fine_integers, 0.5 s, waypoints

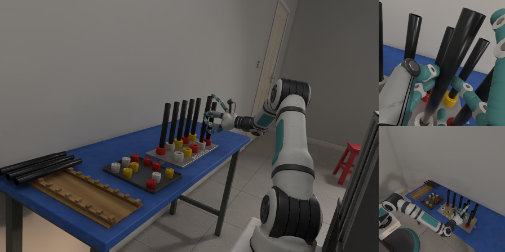R 552 -563 181, 100 0 -7, -4 -81 -58, 66, tips 0 -18 145, 97 -32 140, 12 17 148, -50 68 147, -17 -6 147. Base. Camera 46 652 475, 42 -87 -26, -87 -47 17
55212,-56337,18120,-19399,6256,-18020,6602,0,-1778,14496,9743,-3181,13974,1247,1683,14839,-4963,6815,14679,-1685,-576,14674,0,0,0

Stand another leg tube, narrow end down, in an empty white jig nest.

55207,-56263,15594,-19426,6271,-17976,5227,0,-1250,14305,9746,-3189,13968,335,331,14046,-4964,6822,14672,-1185,-293,14423,19,3,3
